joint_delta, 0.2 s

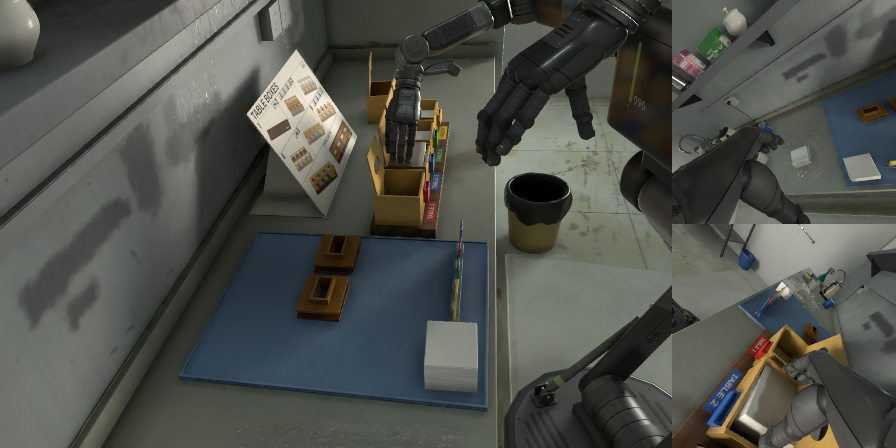R joints 61 85 -75 96 123 -54 -75, 392 -407 114, 10 0 -100, 36 93 3, 90, tips 15 -7 124, 21 98 127, 4 98 126, -13 98 122, -27 95 107. L joints 109 58 -62 104 84 -104 43, 432 290 473, 0 0 -100, -100 0 0, 96, tips 15 12 123, 21 -106 124, 4 -106 125, -13 -107 122, -28 -104 102. Torso joints 354. Base. Camera 732 864 793, -10 -83 -56, -98 18 -9

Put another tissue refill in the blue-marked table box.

R500500500500500500500504t500499499i500506498m500504500r500505500l499506498
